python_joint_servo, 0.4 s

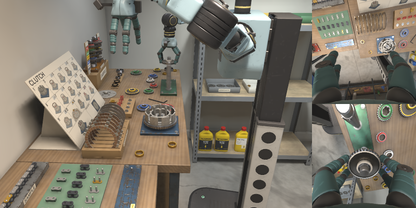R joints 107 78 -108 123 92 -87 47, 393 -311 149, 0 0 -100, 100 -6 0, 65, tips 20 -39 130, 19 42 131, -19 43 131, -19 -42 131. L joints 145 69 -114 95 -68 116 -62, 404 379 387, 0 0 -100, 0 -100 0, 112, tips 19 66 131, 19 -66 131, -19 -66 131, -19 66 131. Torso joints 763. Base. Camera 140 1147 561, 20 -89 -42, -98 -22 0
right.servo_j([1.861, 1.369, -1.884, 2.139, 1.599, -1.516, 0.820])
right.gripper.move(0.065)
right.move_thumb(0.020, -0.039, 0.130)
right.move_index(0.019, 0.042, 0.131)
right.move_middle(-0.019, 0.043, 0.131)
right.move_ring(-0.019, -0.042, 0.131)
left.servo_j([2.527, 1.196, -1.984, 1.664, -1.183, 2.022, -1.085])
left.gripper.move(0.112)
left.move_thumb(0.019, 0.066, 0.131)
left.move_index(0.019, -0.066, 0.131)
left.move_middle(-0.019, -0.066, 0.131)
left.move_ring(-0.019, 0.066, 0.131)
torso.move(0.763)
base.move(0.000, 0.000, 0.000)

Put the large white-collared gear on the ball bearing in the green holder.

right.servo_j([1.761, 1.354, -1.933, 2.124, 1.507, -1.399, 0.829])
right.gripper.move(0.050)
right.move_thumb(0.019, -0.005, 0.121)
right.move_index(0.020, -0.011, 0.111)
right.move_middle(-0.018, -0.011, 0.111)
right.move_ring(-0.018, 0.010, 0.111)
left.servo_j([2.526, 1.194, -1.984, 1.662, -1.183, 2.021, -1.085])
